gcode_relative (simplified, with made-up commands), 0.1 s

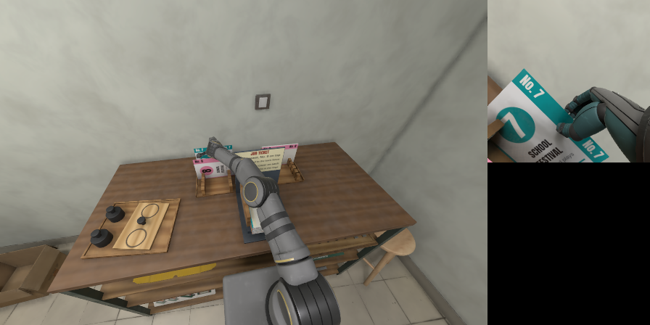R 768 188 144, 43 0 -90, 90 0 43, 12, tips 13 27 104, 18 52 105, 3 51 105. Base. Camera 23 145 695, 73 -13 -67, -17 -99 0

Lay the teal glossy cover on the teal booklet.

G91 G1 X0.0 Y0.0 Z0.0 A0.0 B0.0 C0.0 S6.2
M100 (thumb) 0.0 3.0 0.0
M100 (index) 0.0 -2.0 0.0
M100 (middle) 0.0 -2.0 0.0
